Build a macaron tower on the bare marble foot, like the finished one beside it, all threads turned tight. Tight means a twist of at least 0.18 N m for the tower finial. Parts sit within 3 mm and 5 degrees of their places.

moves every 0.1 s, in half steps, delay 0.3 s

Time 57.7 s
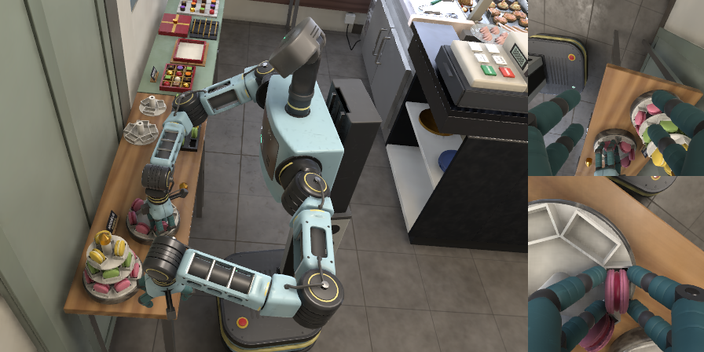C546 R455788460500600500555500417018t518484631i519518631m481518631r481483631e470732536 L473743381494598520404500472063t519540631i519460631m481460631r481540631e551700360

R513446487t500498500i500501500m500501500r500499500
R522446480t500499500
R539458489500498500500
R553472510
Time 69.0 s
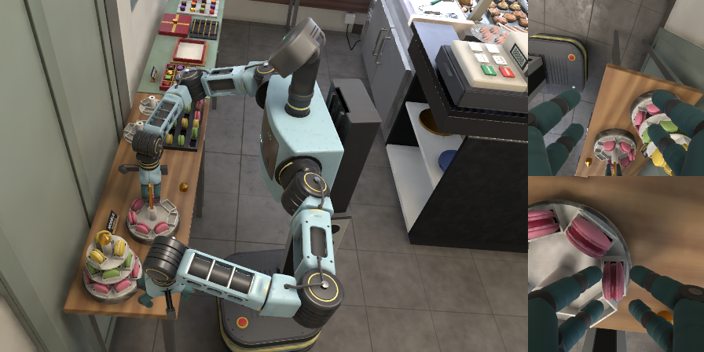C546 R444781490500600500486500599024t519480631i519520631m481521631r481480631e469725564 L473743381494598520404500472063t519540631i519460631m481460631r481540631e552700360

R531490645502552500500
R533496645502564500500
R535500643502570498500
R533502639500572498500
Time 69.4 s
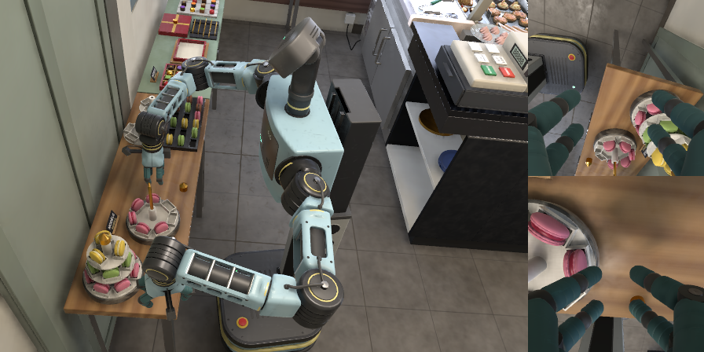C546 R446776506500600499498501600024t519480631i519520631m481521631r481480631e476722581 L473743381494598520404500472063t519540631i519460631m481460631r481540631e552700360

R533504637500574498500
R533506637500574498500
R533506637502574498500
R531506637502574498500
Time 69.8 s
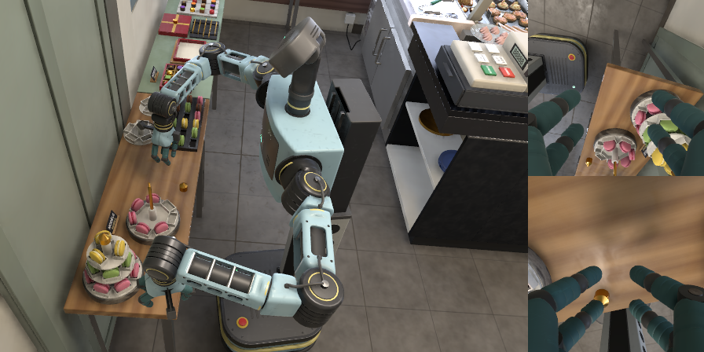C546 R451776529500600499535501593024t519480631i519520631m481521631r481480631e490718598 L473743381494598520404500472063t519540631i519460631m481460631r481540631e551700360

R532506635502572500500
R532506635500572500500
R534506635500572500500
R534508635500572500500
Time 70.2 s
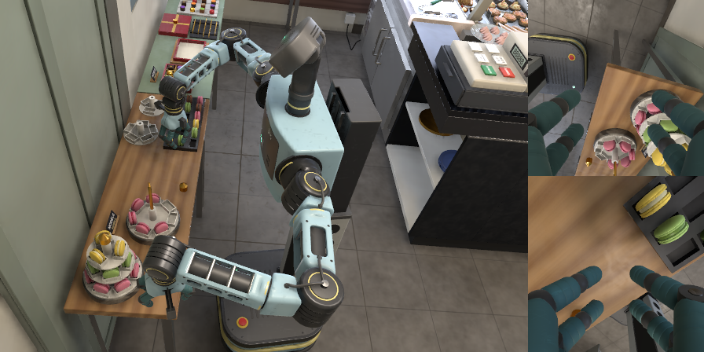C546 R456777551500600499570500571024t519480631i519520631m481521631r481480631e507709610 L473743381494598520404500472063t519540631i519460631m481460631r481540631e551700360

R533508637502572498500e583450511
R533510641502570498500e576456504
R535512647502564500500e572464500
R535516641502548500500
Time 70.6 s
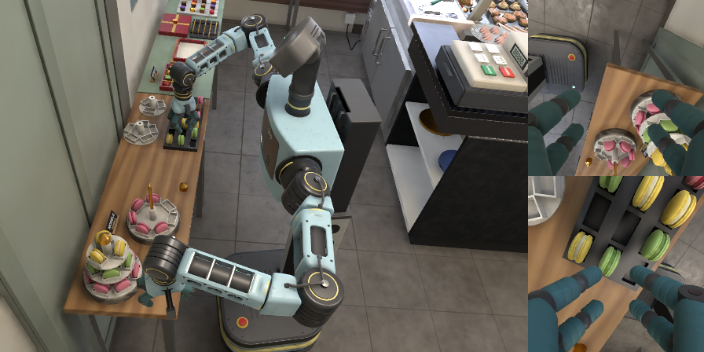C546 R461778573500600499593501537024t519480631i519520631m481521631r481480631e523698613 L473743381494598520404500472063t519540631i519460631m481460631r481540631e551700360

R532518625502532500500
R523528590500518500500
R514534555
R506528527
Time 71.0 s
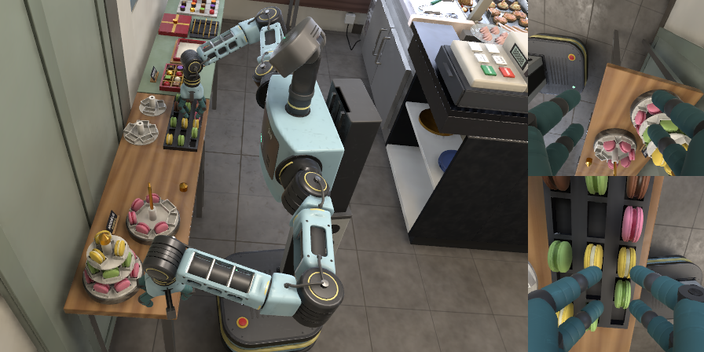C546 R466781596500600499600500504024t519480631i519520631m481521631r481480631e534692613 L473743381494598520404500472063t519540631i519460631m481460631r481540631e551700360

R503516510502500500500
hold
hold
hold
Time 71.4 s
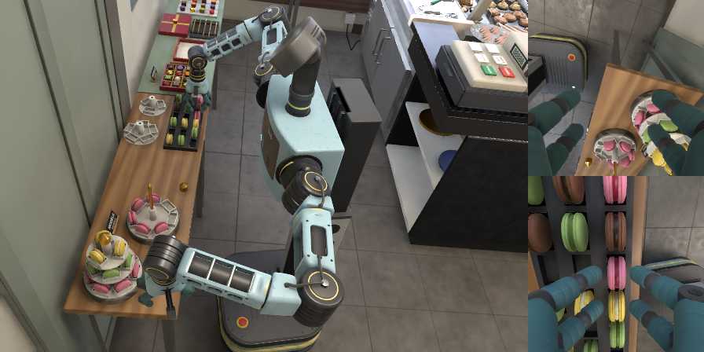C546 R468786606500600499600500499024t519480631i519520631m481521631r481480631e534692613 L473743381494598520404500472063t519540631i519460631m481460631r481540631e551700360

hold
hold
hold
R502498496
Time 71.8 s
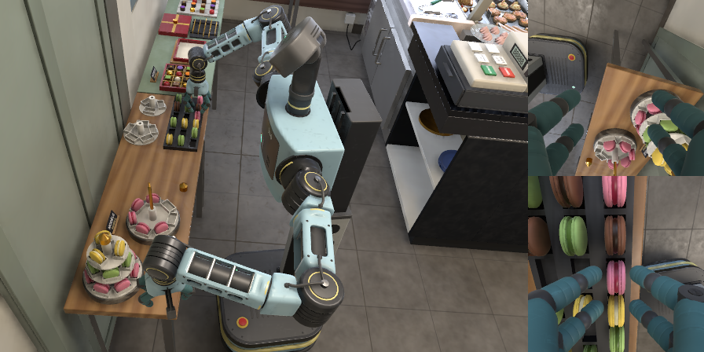C546 R468786606500600500600500499024t519480631i519520631m481521631r481480631e534692613 L473743381494598520404500472063t519540631i519460631m481460631r481540631e551700360

hold
hold
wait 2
R502520498
R502540496
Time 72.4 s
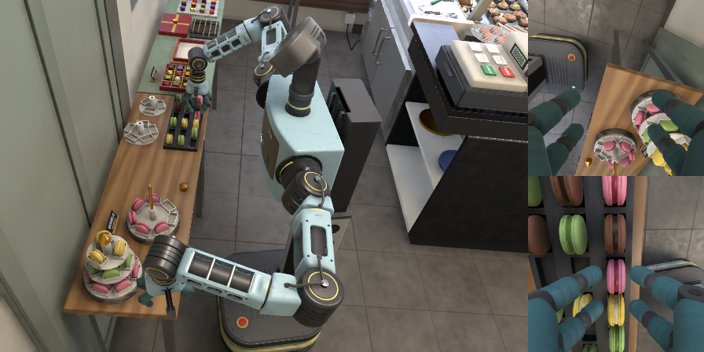C546 R468786605500600500600500499024t519480631i519520631m481521631r481480631e534692613 L473743381494598520404500472063t519540631i519460631m481460631r481540631e551700360

R502552496
R500550498
R500532500
R502516500
hold
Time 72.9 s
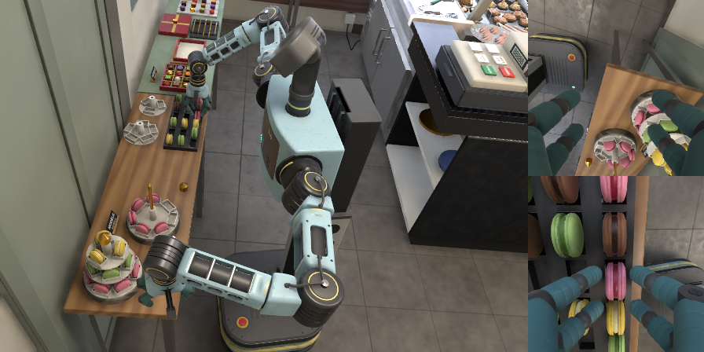C546 R468792605500600500600500499024t519480631i519520631m481521631r481480631e530694614 L473743381494598520404500472063t519540631i519460631m481460631r481540631e551700360

R502500498
hold
hold
R502498500t500505500i500495500m500494500r500505500
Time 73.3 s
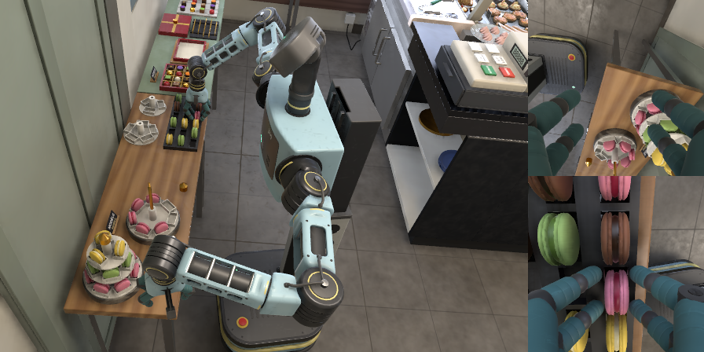C546 R468795605500600500600500499024t519480631i519520631m481521631r481480631e529695614 L473743381494598520404500472063t519540631i519460631m481460631r481540631e551700360

hold
R502496500t500505500i500495500m500494500r500505500
R502494500t500501499i500498499m500498499r500501499
R502492500t500503499i500495498m500495498r500504498
R502488500
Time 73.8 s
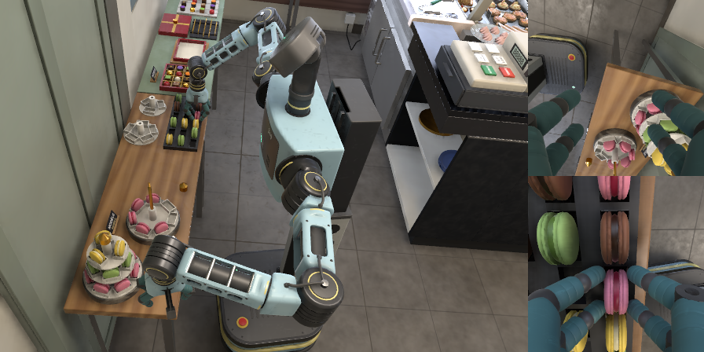C546 R468795605500600500600500499018t519483631i519518632m481517632r481483631e530695614 L473743381494598520404500472063t519540631i519460631m481460631r481540631e551700360

R502476498
R502458496
R501432482
R501410462
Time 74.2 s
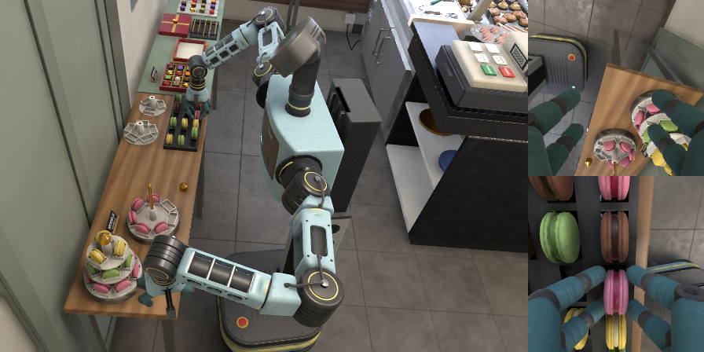C546 R468793605500600500600500499017t519484631i519517631m481517631r481483631e530694614 L473743381494598520404500472063t519540631i519460631m481460631r481540631e551700360

R500402428e526486496
R500406394e514498499
R501424364500502500500
R502444348
